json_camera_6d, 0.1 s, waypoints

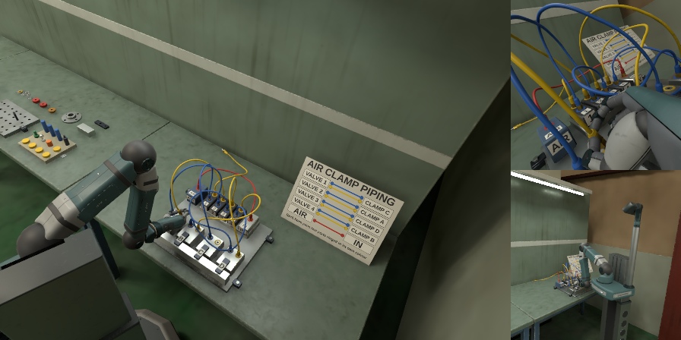R -311 171 1330, 4 -31 95, 100 5 -3, 1, tips 16 35 106, 23 55 109, 7 45 63. Base. Camera 1156, 9 -71 -70
{"arm": {"position": [-0.311, 0.171, 1.330], "rotation": [0.035, -0.948, -0.316, 0.999, 0.046, -0.027], "gripper": 0.001, "thumb": [0.016, 0.035, 0.106], "index": [0.023, 0.055, 0.109], "middle": [0.007, 0.045, 0.063]}, "base": [0.000, 0.000, 0.000]}

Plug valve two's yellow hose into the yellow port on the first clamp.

{"arm": {"position": [-0.311, 0.174, 1.332], "rotation": [0.036, -0.949, -0.314, 0.999, 0.046, -0.025], "gripper": 0.001, "thumb": [0.019, 0.045, 0.101], "index": [0.021, 0.045, 0.102], "middle": [0.007, 0.045, 0.062]}, "base": [-0.001, 0.000, 0.000]}
